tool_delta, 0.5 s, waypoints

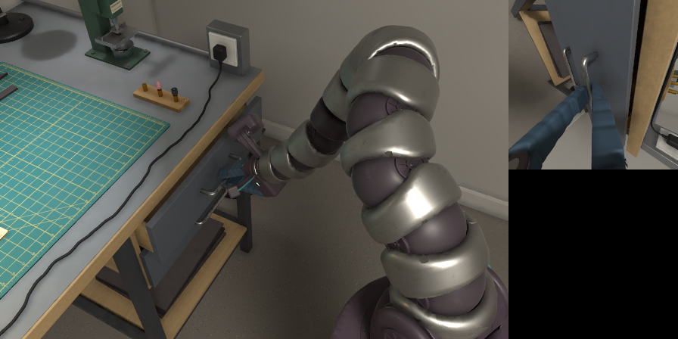R -92 903 828, -53 68 51, -61 -72 33, 11. Camera 980, -2 73 68, 100 2 0

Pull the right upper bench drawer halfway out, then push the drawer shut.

R507538540498499502489
